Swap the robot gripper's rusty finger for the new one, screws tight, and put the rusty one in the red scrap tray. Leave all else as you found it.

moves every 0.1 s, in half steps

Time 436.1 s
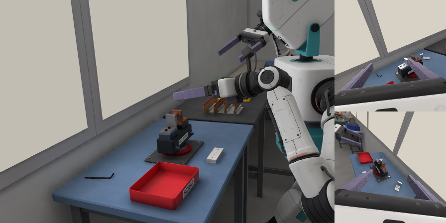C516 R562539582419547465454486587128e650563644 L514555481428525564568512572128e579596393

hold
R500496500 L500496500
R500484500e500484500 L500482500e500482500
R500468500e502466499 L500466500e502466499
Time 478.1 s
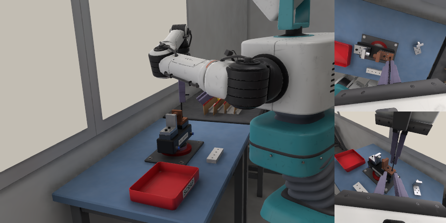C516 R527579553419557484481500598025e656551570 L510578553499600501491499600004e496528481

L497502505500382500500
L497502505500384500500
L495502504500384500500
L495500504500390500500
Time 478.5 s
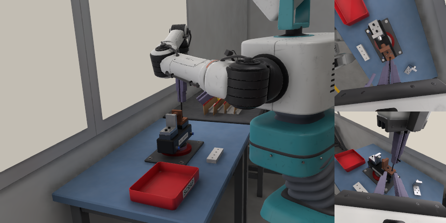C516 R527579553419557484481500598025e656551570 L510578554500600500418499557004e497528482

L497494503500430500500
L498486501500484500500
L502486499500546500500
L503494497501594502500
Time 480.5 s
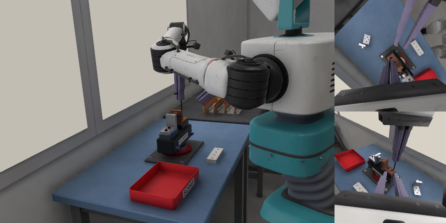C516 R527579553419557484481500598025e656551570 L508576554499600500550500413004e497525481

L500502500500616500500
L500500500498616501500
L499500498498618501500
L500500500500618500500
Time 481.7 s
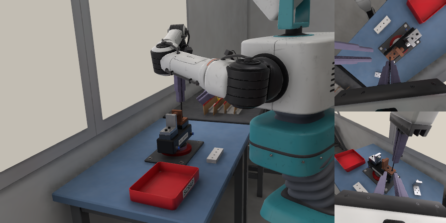C516 R527579553419557484481500598025e656551570 L508578554500600499416499446004e497526482

L498502501500502500500
hold
hold
L497502499501450502500
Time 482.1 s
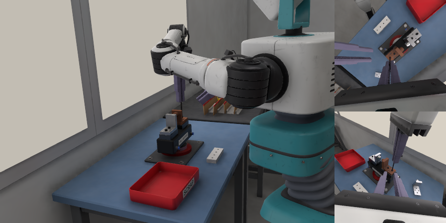C516 R527579553419557484481500598025e656551570 L508578554500600499418500443004e498526482

L497502497501400502500
L497502497500384500500
L497502497500384500500
L498502494500382500500
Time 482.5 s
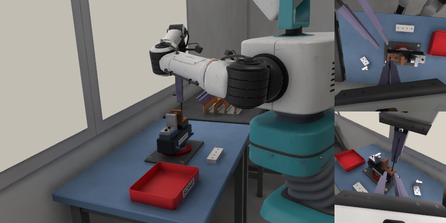C516 R527579553419557484481500598025e656551570 L508578553500600499480499402004e497527481

L498502494500382500500
L501502496500382500500
L501502496500382500500
L503502497501382502500
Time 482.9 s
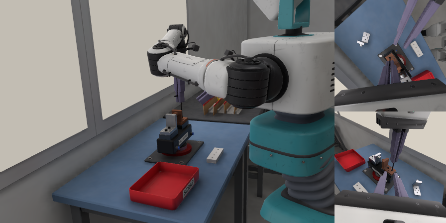C516 R527579553419557484481500598025e656551570 L508578552500600500572500430004e495527480

L503502497500382500500
L504502499500382500500
L504502499500382500500
L504502501500382500500
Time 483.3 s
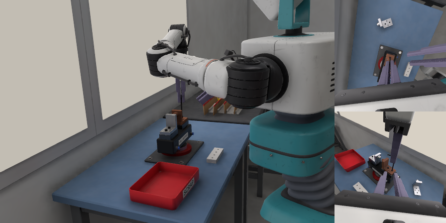C516 R527579553419557484481500598025e656551570 L509578552500600500599500512004e495527480

L504502501500382500500e503508503
L503502503500382500500
L503502503500382500500
L501502504500382500500
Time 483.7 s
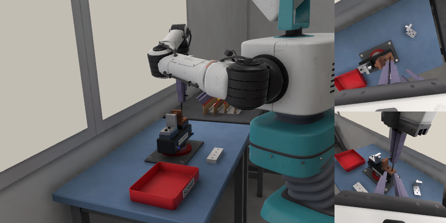C516 R527579553419557484481500598025e656551570 L510578552500600501553500585004e495528480

L501502504500382500500
L499502504500382500500
L499502504500382500500
L497502505500382500500
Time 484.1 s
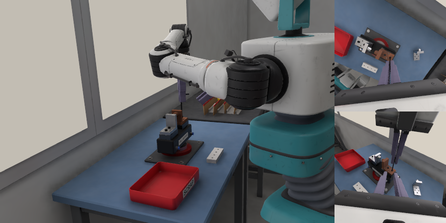C516 R527579553419557484481500598025e656551570 L510578553499600501468499595004e496528481

L497502505500384500500
L495502504500384500500
L495500504500390500500e506506506
L497494503500430500500
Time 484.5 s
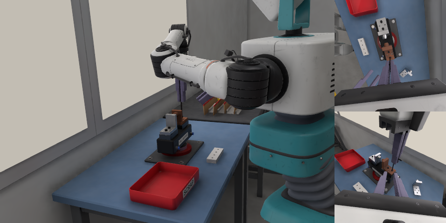C516 R527579553419557484481500598025e656551570 L510578554500600500409500542004e498529482

L498486501500484500500
L502486499500546500500
L504494499500594500500
L503500497501614502500
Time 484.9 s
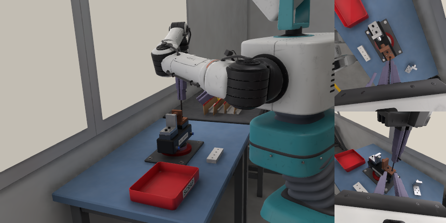C516 R527579553419557484481500598025e656551570 L510576554500600500435500576004e498527482

L503500495501616502500
L503500495500616500500
L501500496500616500500
L501500496500618500500
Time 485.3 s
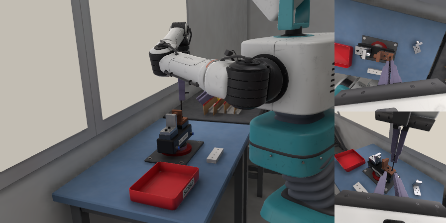C516 R527579553419557484481500598025e656551570 L510576553499600500517500599004e497527481

L499500496500618500500
L497500497500616500500
L497500497500616500500
L496500499500618500500
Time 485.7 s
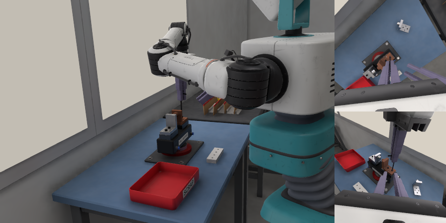C516 R527579553419557484481500598025e656551570 L510576552500600500587500550004e495527480

L493500504500618500500
L494500506500618500500
L496500508501618502500
L498500507501616502500
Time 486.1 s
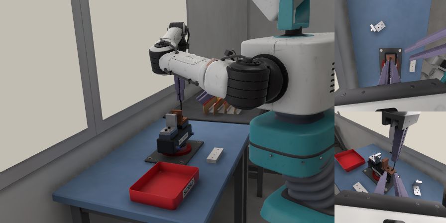C516 R527579554419557484481500598025e656551570 L508576553500600500593500464004e496526481

L498500507500616500500
L499500504500618500500
L501498502500618500500
L500498500500618500500
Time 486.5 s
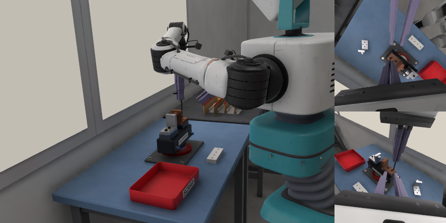C516 R527579554419557484481500598025e656551570 L508576554500600500542500409004e498525482

L500500500500618500500
L500500500500616500500
L499500498499616503500
L499500498499618503500
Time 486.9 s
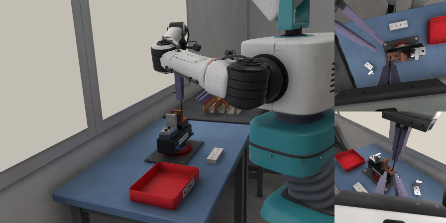C516 R527579553419557484481500598025e656551570 L508576554499600500447499416004e498525482

L500502500500610500500
L500504500500568500500
L500508500500524500500
L500510500
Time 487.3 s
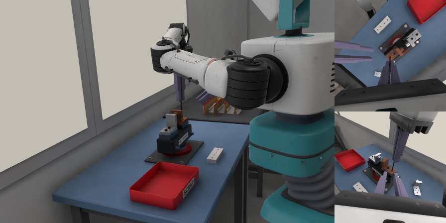C516 R527579553419557484481500598025e656551570 L508577554500600500417500445004e497525481

L500510500
hold
hold
L497502499500452500500
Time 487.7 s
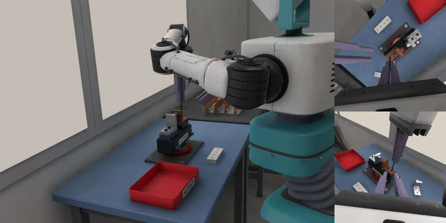C516 R527579553419557484481500598025e656551570 L508577554500600500419500441004e497526481

L497502497500402500500e495510497
L497502497500384500500
L497502497500384500500
L499502496500384500500
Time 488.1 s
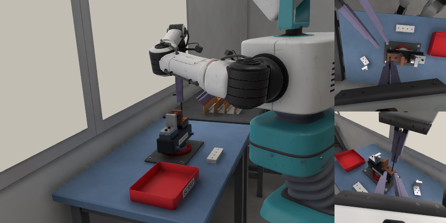C516 R527579553419557484481500598025e656551570 L508577553500600500492500400004e496527481

L499502496500382500500
L501502496500382500500
L501502496500382500500
L503502495501384502500
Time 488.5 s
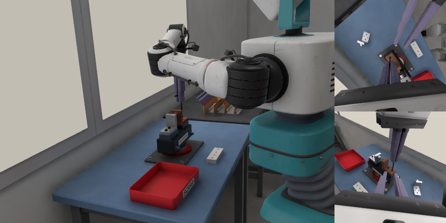C516 R527579553419557484481500598025e656551570 L508577552500600500572500431004e495527480

L503502497500384500500
L504502499500382500500
L504502499500382500500
L504502501500384500500
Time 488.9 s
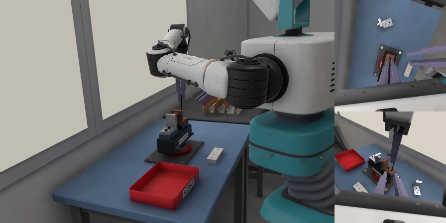C516 R527579553419557484481500598025e656551570 L509577552500600500599500512004e495527480

L503502501500382500500e503508503
L503502503500382500500
L503502503500382500500
L501502504500384500500
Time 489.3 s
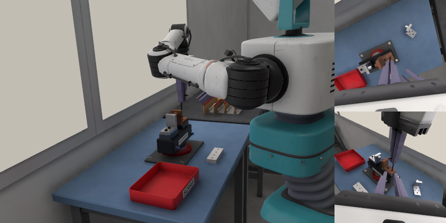C516 R527579553419557484481500598025e656551570 L510577552500600500562500578004e495528480

L501502504500384500500
L499502504500382500500
L499502504500382500500
L497502505500382500500
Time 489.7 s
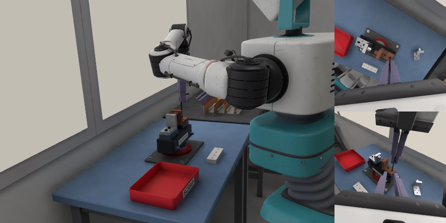C516 R527579553419557484481500598025e656551570 L510577553500600501469499595004e496528481

L497502505500384500500
L497502505500384500500
L495500504500390500500
L497494503500432500500
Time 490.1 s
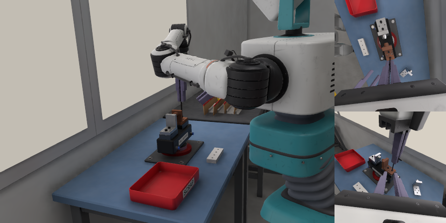C516 R527579553419557484481500598025e656551570 L510577554500600500410500543004e498528482

L498486501500484500500
L502486499500544500500
L503494497501594502500e497502499
L503500497501614502500
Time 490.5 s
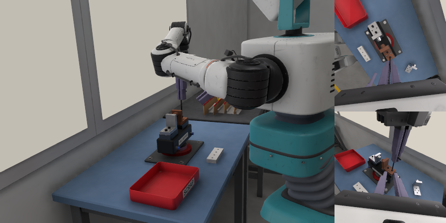C516 R527579553419557484481500598025e656551570 L510575554499600500436499577004e498527482

L503500497500616500500
L503500495498616501500
L501500496500618500500
L499500496500618500500
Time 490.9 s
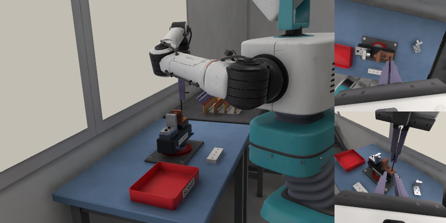C516 R527579553419557484481500598025e656551570 L510575553499600500518500598004e497527481

L499500496500616500500
L497500497500616500500
L497500497500618500500
L496500499500618500500
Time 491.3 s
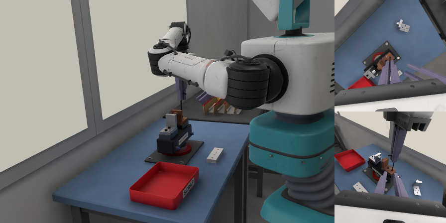C516 R527579553419557484481500598025e656551570 L510575552500600500588500548004e496527480

L494500502500618500500
L494500506500616500500
L496500508500616500500
L498500507500618500500
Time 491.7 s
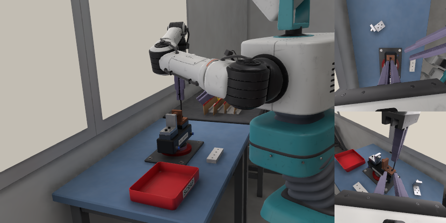C516 R527579554419557484481500598025e656551570 L509576553500600500593500463004e497526481

L498500507501618502500
L499500504501618502500
L501500502500618500500
L500498500500616500500
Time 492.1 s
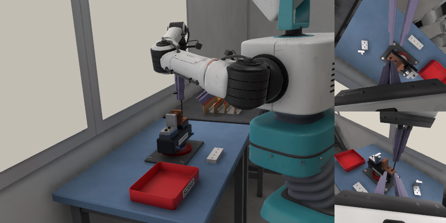C516 R527579553419557484481500598025e656551570 L508576554500600500530500405004e498525482

L500498500500616500500
L500500500498618501500
L500502500498618501500
L500500500500618500500
